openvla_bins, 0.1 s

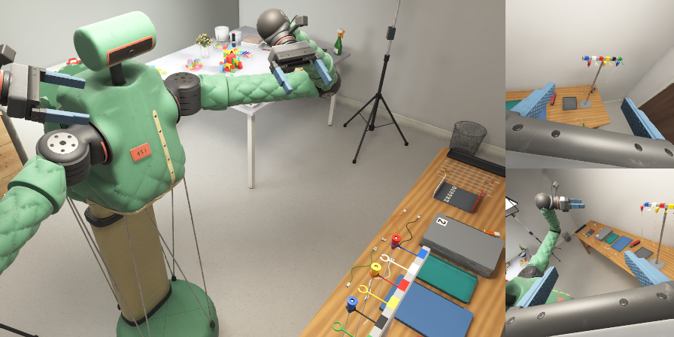R -344 -136 774, 84 8 54, 34 70 -62, 110. L 140 -213 981, 41 84 -35, -88 27 -39, 110. Camera 2061, 0 -79 -61

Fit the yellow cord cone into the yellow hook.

129 128 128 128 128 128 255 130 142 118 131 123 127 255
